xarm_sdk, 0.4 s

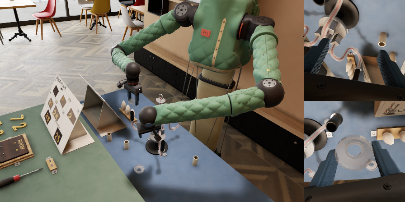R 623 -242 253, -1 2 -100, -18 -98 -1, 55. L 780 -10 234, -40 -24 -88, 76 -62 -18, 78. Base. Camera 1525 493 1028, -69 -46 -55, -58 81 5
right.set_servo_cartesian([622.6, -241.8, 252.9, -179.2, 1.0, -10.3])
right.set_gripper_position(428)
left.set_servo_cartesian([779.6, -9.6, 234.4, -168.6, 26.0, 55.8])
left.set_gripper_position(605)
base.move(0.0, 0.0, 0.0)

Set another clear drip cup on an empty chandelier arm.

right.set_servo_cartesian([663.9, -217.0, 235.6, -179.2, 0.6, -10.4])
right.set_gripper_position(352)
left.set_servo_cartesian([822.6, -16.1, 173.7, -174.3, 13.7, 43.3])
